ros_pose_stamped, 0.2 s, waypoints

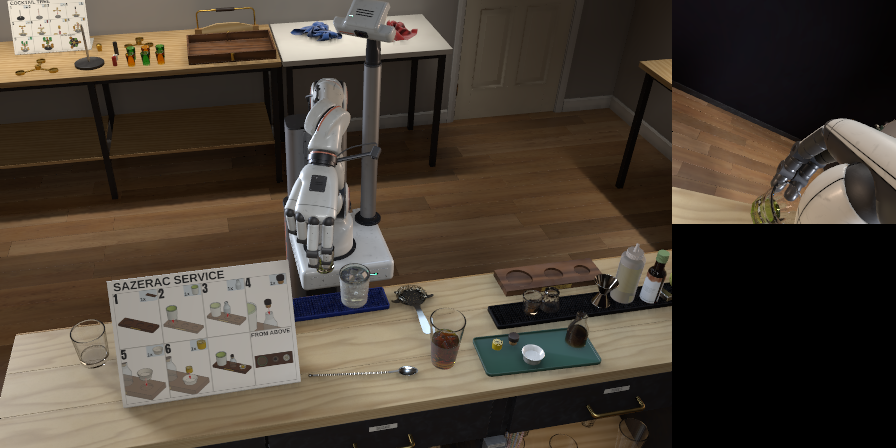R 633 -127 355, 8 -6 -99, 93 -35 10, 39, tips 22 34 176, 34 94 178, 9 95 178, -15 61 79, -31 60 72. Base. Camera 1838 -347 1305, -80 17 -58, 20 98 0
pose: {position: {x: 0.6333, y: -0.1271, z: 0.3549}, orientation: {x: 0.822, y: 0.567, z: 0.018, w: 0.047}}
gripper: {position: 0.0394}
thumb: {thumb_x: 0.0223, thumb_y: 0.0339, thumb_z: 0.1762}
index: {index_x: 0.0337, index_y: 0.0945, index_z: 0.1777}
middle: {middle_x: 0.0089, middle_y: 0.0946, middle_z: 0.1777}
ring: {ring_x: -0.0147, ring_y: 0.0609, ring_z: 0.0793}
little: {little_x: -0.0314, little_y: 0.0596, little_z: 0.0725}
base: {forward: 0.0000, left: 0.0000, turn_left: 0.000}

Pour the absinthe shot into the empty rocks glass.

pose: {position: {x: 0.6241, y: -0.1870, z: 0.3651}, orientation: {x: 0.832, y: 0.552, z: 0.022, w: 0.050}}
gripper: {position: 0.0249}
thumb: {thumb_x: 0.0236, thumb_y: 0.0490, thumb_z: 0.1731}
index: {index_x: 0.0324, index_y: 0.0870, index_z: 0.1760}
middle: {middle_x: 0.0086, middle_y: 0.0873, middle_z: 0.1749}
ring: {ring_x: -0.0151, ring_y: 0.0615, ring_z: 0.0789}
little: {little_x: -0.0307, little_y: 0.0595, little_z: 0.0726}
base: {forward: 0.0002, left: -0.0001, turn_left: 0.000}
